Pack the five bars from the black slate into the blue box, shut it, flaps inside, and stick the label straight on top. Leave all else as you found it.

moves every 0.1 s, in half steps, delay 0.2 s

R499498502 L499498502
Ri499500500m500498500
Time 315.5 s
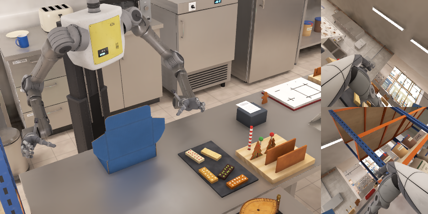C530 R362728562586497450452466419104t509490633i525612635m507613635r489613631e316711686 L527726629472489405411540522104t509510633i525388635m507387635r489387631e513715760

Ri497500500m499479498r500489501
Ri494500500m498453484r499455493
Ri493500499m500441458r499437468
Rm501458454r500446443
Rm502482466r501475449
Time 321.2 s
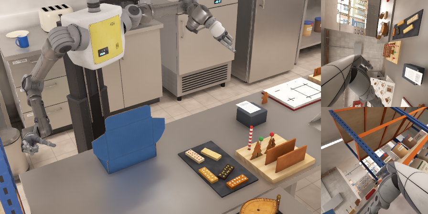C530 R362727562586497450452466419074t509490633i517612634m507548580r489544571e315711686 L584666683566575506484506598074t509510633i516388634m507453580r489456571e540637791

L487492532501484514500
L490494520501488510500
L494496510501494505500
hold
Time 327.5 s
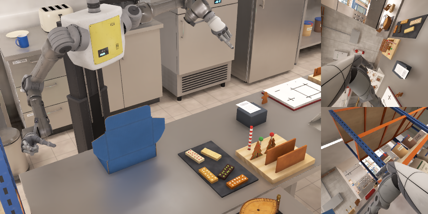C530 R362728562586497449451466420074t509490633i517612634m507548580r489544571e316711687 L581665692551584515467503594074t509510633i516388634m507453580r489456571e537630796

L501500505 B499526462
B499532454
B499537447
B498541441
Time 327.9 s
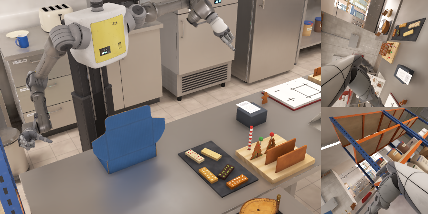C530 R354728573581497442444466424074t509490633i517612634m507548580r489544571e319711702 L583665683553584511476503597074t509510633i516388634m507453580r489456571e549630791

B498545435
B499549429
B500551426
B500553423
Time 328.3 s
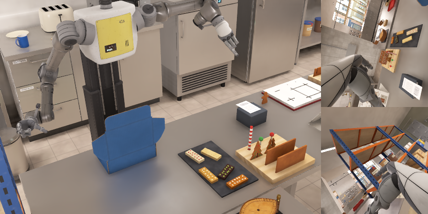C530 R340728598570497428432466435074t509490633i517612634m507548580r489544571e329711730 L586665666554584501493503600074t509510633i516388634m507453580r489456571e571630777

B499554421
B499556419
B499556419
L499498502 B500555420
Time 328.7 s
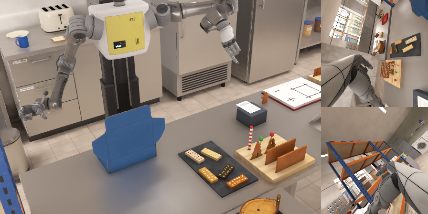C530 R330727633551497414419466453074t509490633i517612634m507548580r489544571e349711765 L584665641552584489517503599074t509510633i516388634m507453580r489456571e596630753

R500500500 B500553422
B499552425
B499549429
B499546433
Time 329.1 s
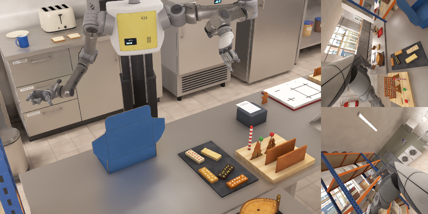C530 R328727672528497404410466475074t509490633i517612634m507548580r489544571e379711794 L577665617548584476540503591074t509510633i516388634m507453580r489456571e616630722

B499543438
B499538445
B499533452
B498528460
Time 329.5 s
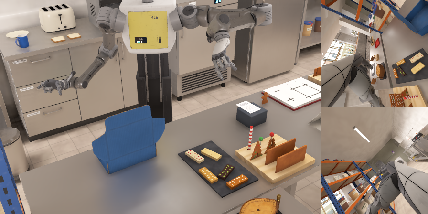C530 R334727703508497400406466494074t509490633i517612634m507548580r489544571e409711813 L566665599542584467558503581074t509510633i516388634m507453580r489456571e626630693

B499522467
B499516476
B499511485
B500505494
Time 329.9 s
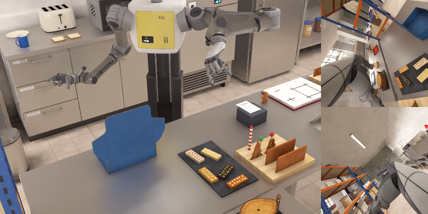C530 R341727722495497400406466506074t509490633i517612634m507548580r489544571e429711821 L558665588537585462568503573074t509510633i516388634m507453580r489456571e629630675

hold
hold
hold
hold
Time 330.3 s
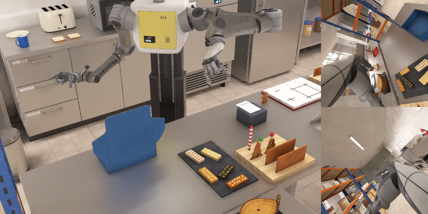C530 R342727726492497400406466508074t509490633i517612634m507548580r489544571e434711822 L556665586536584461570503571074t509510633i516388634m507453580r489456571e629630671

hold
hold
hold
hold
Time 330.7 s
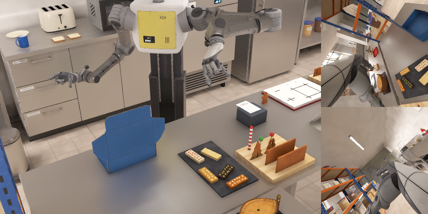C530 R342727726492497400406466508074t509490633i517612634m507548580r489544571e434711822 L556665586536584461570503571074t509510633i516388634m507453580r489456571e629630671

hold
hold
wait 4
R499502502 L501500503
R501508503e500510500 L501506503e500510500
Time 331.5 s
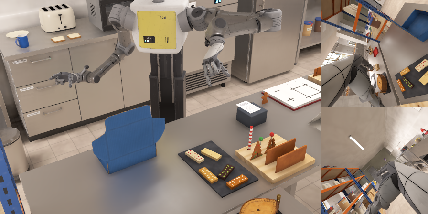C530 R342727725492497400406466508074t509490633i517612634m507548580r489544571e434711822 L556665586536584461570503571074t509510633i516388634m507453580r489456571e629630671

R501518503e500520500 L498516503e500520500
R499528502e500530500 L498528503e498530499
R499536502e500538500 L499536502e500538500
R499546502e500542500 L501544503e500544500
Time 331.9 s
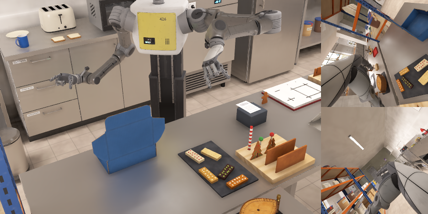C530 R342731726492497400406466508074t509490633i517612634m507548580r489544571e434713822 L556668586536584461570503571074t509510633i516388634m507453580r489456571e629632671

R501554503e497544498 L501550503e500546500
R501546503e498542499 L500544504e500544500
R499542502e500542500 L498540503e500542500
R499542502e500542500 L499540502e500542500
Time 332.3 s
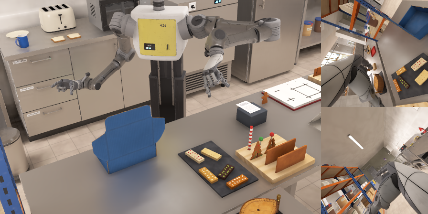C530 R342741726492497400406466508074t509490633i517612634m507548580r489544571e433722822 L556679586536585461570503571074t509510633i516388634m507453580r489456571e629641671

R501542503e500542500 L499540502e500542500
R501540503e500542500 L501540503e500542500
R499538502e502542501 L501536503e500542500
R499540502e500542500 L501536503e500542500
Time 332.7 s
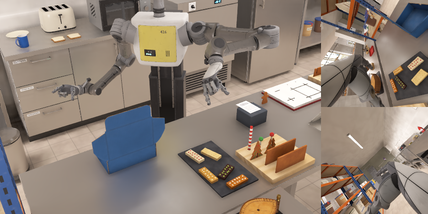C530 R342751726492497400406466508074t509490633i517612634m507548580r489544571e433732822 L555688586536584461570503571074t509510633i516388634m507453580r489456571e629651671

R501542503e500542500 L499540502e500542500
R499542502e500542500 L499542502e500542500
R499542502e501542498 L499540502e500542500
R499538502e500540500 L500536504e500540500
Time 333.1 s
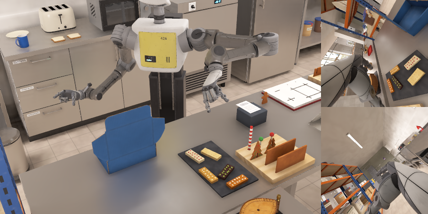C530 R342760726492497400406466508074t509490633i517612634m507548580r489544571e433741822 L556698586536584461570503571074t509510633i516388634m507453580r489456571e629660671

R501538503e502540501 L500536504e500540500
R501540503e500540500 L501540503e500542500
R499538502e500540500 L499538502e500540500
R499538502e500540500 L499536502e498540499
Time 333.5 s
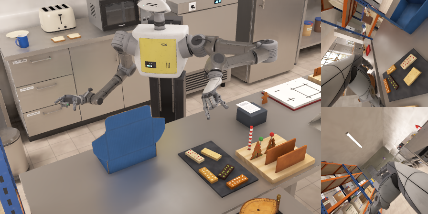C530 R342769726492497400406466508074t509490633i517612634m507548580r489544571e433750822 L556707587536584461570503571074t509510633i516388634m507453580r489456571e629669671

R499540502e500540500 L499536502e500540500
R501540503e500540500 L501538503e500540500
R501536503e500540500 L501536503e500538500
R500530500e502540501 L499530502e500536500
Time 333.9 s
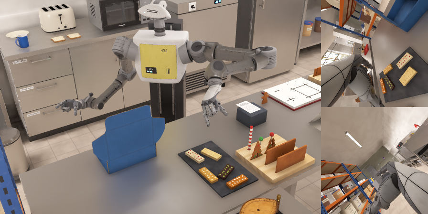C530 R342778726492497400406466508074t509490633i517612634m507548580r489544571e433759822 L556715586536584461570503571074t509510633i516388634m507453580r489456571e629678671

R500522500e503534502 L499520502e498530499
R499512502e502518501 L499510502
hold
hold
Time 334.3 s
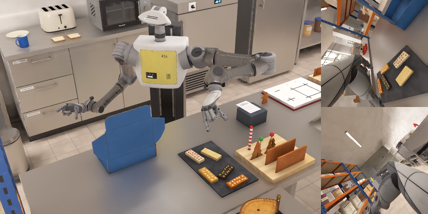C530 R342784725492497400406466508074t509490633i517612634m507548580r489544571e434767822 L556722586536584461570503571074t509510633i516388634m507453580r489456571e629686671

hold
L501500503
hold
hold
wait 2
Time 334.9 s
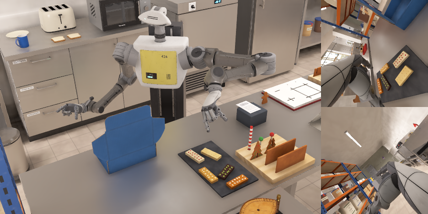C530 R342784725492497400406466508074t509490633i517612634m507548580r489544571e434768822 L556722586536584461570503571074t509510633i516388634m507453580r489456571e629686671

hold
hold
hold
hold
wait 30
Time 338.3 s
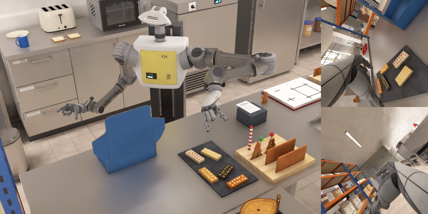C530 R342784726492497400406466508074t509490633i517612634m507548580r489544571e434768822 L556722586536584461570503571074t509510633i516388634m507453580r489456571e629686671

hold
hold
hold
hold
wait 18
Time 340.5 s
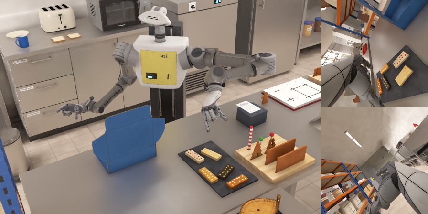C530 R342784726492497400406466508074t509490633i517612634m507548580r489544571e434768822 L556722586536584461570503571074t509510633i516388634m507453580r489456571e629686671

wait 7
L484540500500498500500t501496501i500507502
L468580495t501493501i500511502
L463596492500498500500t502490500i500513501
L466590494500498500500t502490500i500511500
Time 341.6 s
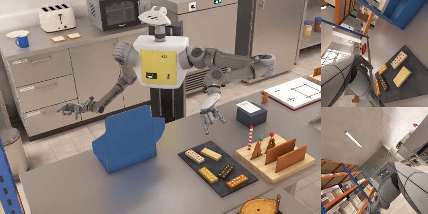C530 R342784726492497400406466508074t509490633i517612634m507548580r489544571e434768822 L553728586537585461570503572070t509508634i516391635m507453580r489456571e629689670

R501500503 L478558498t502490500i500509500
L489524503t502490500i500510500
L495504504t502489500i500511500
L498500503499500502500t502489500i500510500
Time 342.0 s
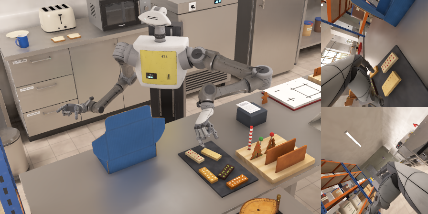C530 R342784725492497400406466508074t509490633i517612634m507548580r489544571e434768822 L548744584537585462569502573050t511495634i516406636m507453580r489456571e624702664

Lt501491500i500504500
Lt500497500i500503500
Lt500499500
Lt500499500
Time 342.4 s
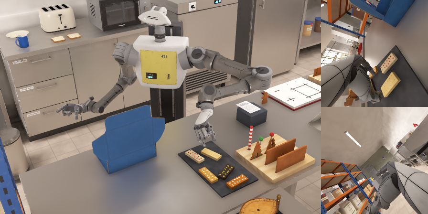C530 R342784726492497400406466508074t509490633i517612634m507548580r489544571e434768822 L547744585537585462569503573032t513483634i516416636m507453580r489456571e624703664

Lt500502500i500501500
Lt500496500i500506499m500500499r500500499
Lt500498500i500500499m500499500r500501500
Li500499500m500500501r500500501
Lm500500501r500500501
hold
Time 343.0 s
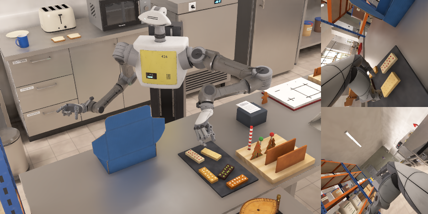C530 R342784726492497400406466508074t509490633i517612634m507548580r489544571e434768822 L547744585537585462569503573028t513481634i516420635m507453580r489457571e624703664

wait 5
L502504501
L505532496
L510560492
L510566492
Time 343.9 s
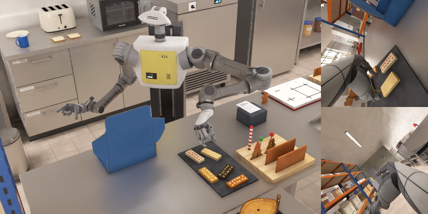C530 R342784726492497400406466508074t509490633i517612634m507548580r489544571e434768822 L547746584537585462569503573029t513481634i516417636m507453581r489457572e624703664

L508554495
L503528499
hold
L499498502
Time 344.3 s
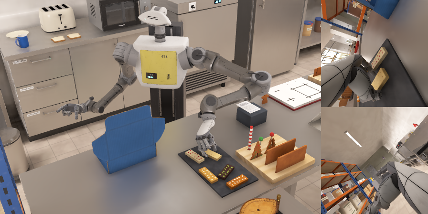C530 R342784726492497400406466508074t509490633i517612634m507548580r489544571e434768822 L549759583537585462569503573029t513481634i516418636m507453581r489457572e624711665

R499500502 Lt500498500i500502500
Lt501495500i500506500
Lt501492500i500509500
Lt502490500i500505500
Lt501496500i500506500
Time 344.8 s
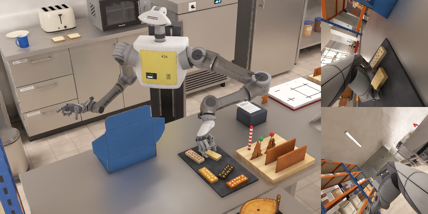C530 R342784726492497400406466508074t509490633i517612634m507548580r489544571e434768822 L549759583537585462569503573025t514478634i516421636m507453580r489457572e624712665

Lt500499499i500504499
Lt500493498i501513497m500500498r500500497
Lt501484496i502518495m500500496
L501492503t500489498i501510498r500500497
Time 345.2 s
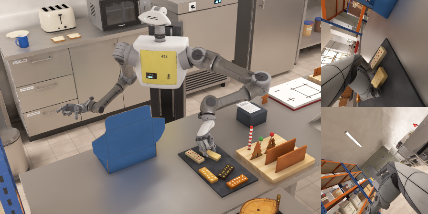C530 R342784726492497400406466508074t509490633i517612634m507548580r489544571e434768822 L549759583537585462569503573019t514475634i516425636m507453580r489457572e624712665

L498466503t500491499i501506499m500500497r500500497e502474497
L494436506t500491499m500500497r500500497
L491412511t500491498i501508498m500500497r500500497
L490406513501498498500t500492498i501508498m500500497r500500497
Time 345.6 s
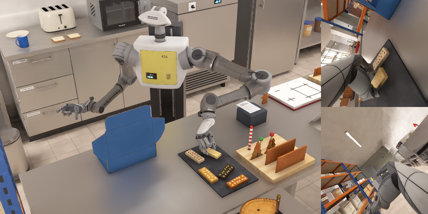C530 R342784726492497400406466508074t509490633i517612634m507548580r489544571e434768822 L549754583537585461569503573018t514474634i517427635m507453576r489457567e624709665

L492438509t500490498i501510498m500500497r500499497
L497478505t500488497i501512497m500500497r500499497
L502496501t500492498i500507498m500500497r500499497
Lt500492498i501507498m500500497r500499498
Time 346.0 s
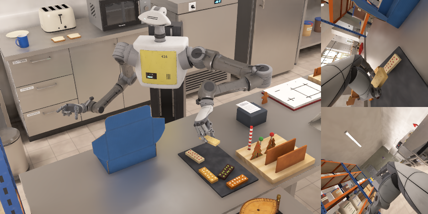C530 R342784726492497400406466508074t509490633i517612634m507548580r489544571e434768822 L547739585537585462568503573018t514474634i517427635m507453572r489456564e624700663

Lt500492498m500499497r500499498
Lt500492499r500498499
Lt500492499m500499499
Lt500492499
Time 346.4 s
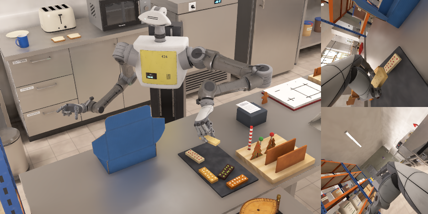C530 R342784726492497400406466508074t509490633i517612634m507548580r489544571e434768822 L547739585537585462568503573019t515474634i517427635m507452568r489455561e624700663

Lt500492498
Lt500492498
Lt500492498
Lt500492499
Lt500492499
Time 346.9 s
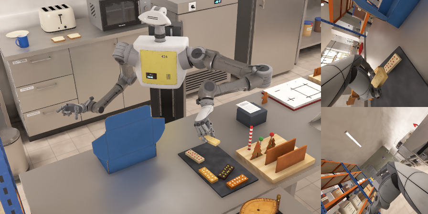C530 R342784726492497400406466508074t509490633i517612634m507548580r489544571e434768822 L547739584537585462568503573019t515474634i517427635m507452568r489453560e624700663

Lt500492499
Lt500492498
Lt500492498
Lt500492498
Lt500492499
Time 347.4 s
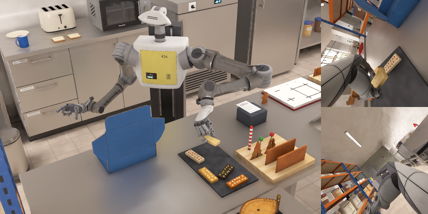C530 R342784726492497400406466508074t509490633i517612634m507548580r489544571e434768822 L547739585537585462568503573019t514474634i517427635m507452568r489453560e624700663

Lt500492499
Lt500492499
Lt500492498
Lt500492498
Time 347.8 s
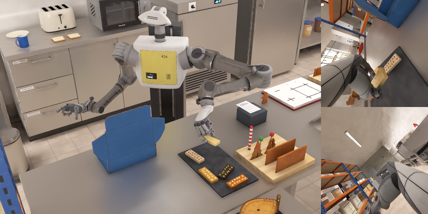C530 R342784726492497400406466508074t509490633i517612634m507548580r489544571e434768822 L547739585537585462568503573019t514474634i517427635m507452568r489453560e624700663

Lt500492498
hold
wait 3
L464492525503508502500
L429488551507514504500
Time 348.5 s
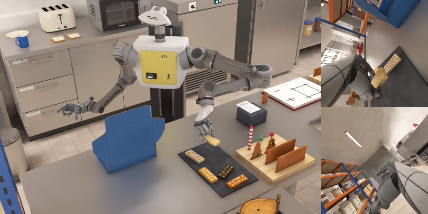C530 R342784726492497400406466508074t509490633i517612634m507548580r489544571e434768822 L547739585537585462568503573019t515474634i517427635m507452568r489453560e624700663

L414484560507516504500t500491498i501508498
L414486560509516505500t500489498i501510498
L417486560510516506500t501487497i502512497e464502464
Re500500500 L418488558510516506500t501485497i502514497e460498462
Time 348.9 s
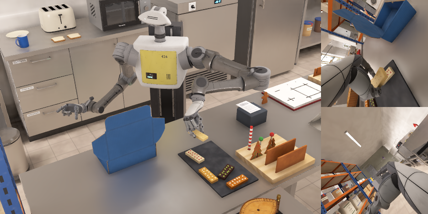C530 R342784726492497400406466508074t509490633i517612634m507548580r489544571e434768822 L533737595531587462575502566019t515474634i517427635m507452568r489453560e620701659

L418488553509516505500t501483496i502516496
L418488551509516505500t501481495i502518495
L418486539509516505500t501481495
L416490526509514505500t501485496i502515496
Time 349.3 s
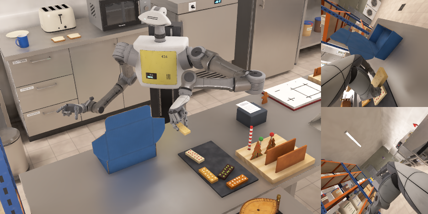C530 R342784726492497400406466508074t509490633i517612634m507548580r489544571e434768822 L514735607523591465582501557018t515473634i517427635m507452568r489453560e611702650

L416492512505510503500t501487497i501513497
L416494500498506499500t500493499i500507499r500500499
L414496487494504499500t500493499
L414500476491502499500t500492499i501509498
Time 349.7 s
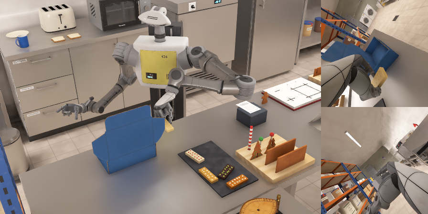C530 R342784726492497400406466508074t509490633i517612634m507548580r489544571e434768822 L495734611519593467587500549018t515473634i517427635m507452568r489453560e597704640

L412500463491502499500t500491498
L412500456489502498500t501489497i502511497
L414502452489500498500t501487497i502512497r500500501e413494478
L414502450489500498500t501485496i502514496e414496483
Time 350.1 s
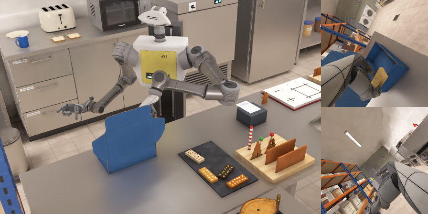C530 R342784726492497400406466508074t509490633i517612634m507548580r489544571e434768822 L476734605520590462588500547019t515474634i516427635m507452568r489453560e577706632

L414500450489502498500t501483496i502516496e411502488
L414502452491502499500t501481495i502518495e415500493
L420508454489502498500t501481495
L428518456488502500500t501481495
